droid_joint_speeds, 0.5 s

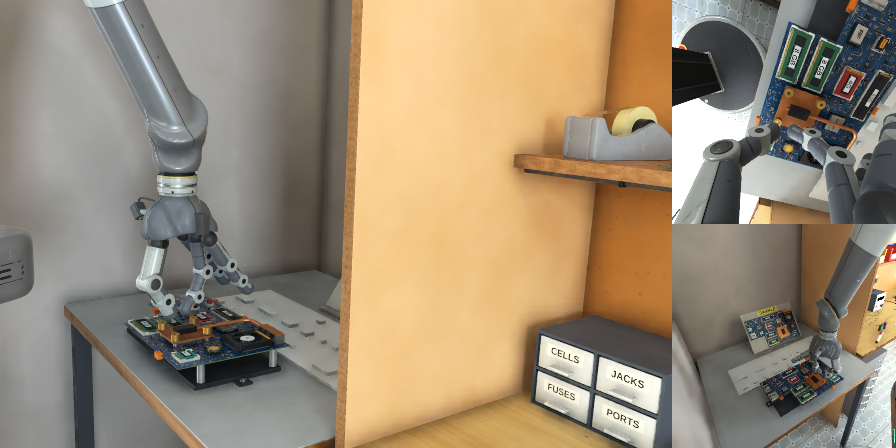R joints -6 18 -31 139 13 31 -37, 379 -135 110, 0 0 -100, 97 -23 0, 8, tips 0 -17 176, 30 125 157, 0 14 178, -30 121 161. Torso joints 779. Base. Camera -465 -777 437, 90 40 -18, 41 -91 4

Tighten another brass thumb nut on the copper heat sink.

[0.32, 0.03, 0.50, -0.17, -0.36, 0.06, -1.50, 0.95, 0.000, 0.000, 0.000, 0.000, 0.000, 0.000, 0.000, 0.000, 0.000, 0.000, -0.003, 0.002, 0.000, 0.000, 0.000, -0.002]
